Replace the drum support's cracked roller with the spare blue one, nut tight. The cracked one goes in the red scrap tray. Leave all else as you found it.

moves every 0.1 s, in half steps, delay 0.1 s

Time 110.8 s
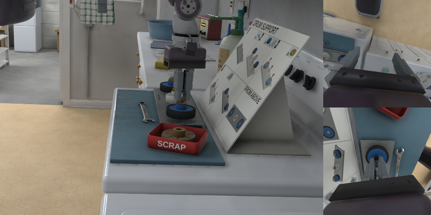C516 R518579527500600500401500484012e468472530 L453536639500600500486500599094e410423634

R499498501501616499500
R499498501501616499500
R500498500500616500500
R500498500500618500500
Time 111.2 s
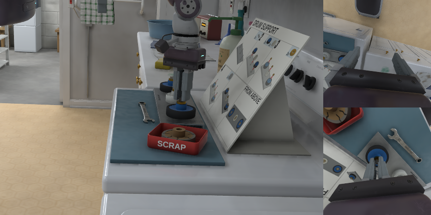C516 R518579527500600500421500562012e468473530 L453536639500600500486500599094e411423634

R500498500500616497500
R500498500500616497500
R500498500501616499500
R500498500501618499500
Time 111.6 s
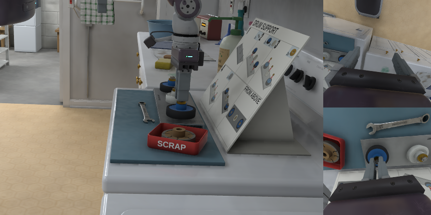C516 R517579527500600500493500600012e468473531 L453536639500600500486500599094e411423634

R500498500500616500500
R500498500500616500500
R500498500500616497500
R501498499500616497500
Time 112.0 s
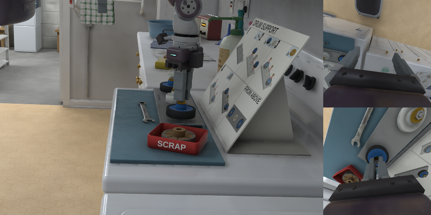C516 R518579527500600500570500572012e468473531 L453536639500600500486500599094e411423634

R500498497500616497500
R500498497500616500500
R499498499500616500500
R499498499500616497500
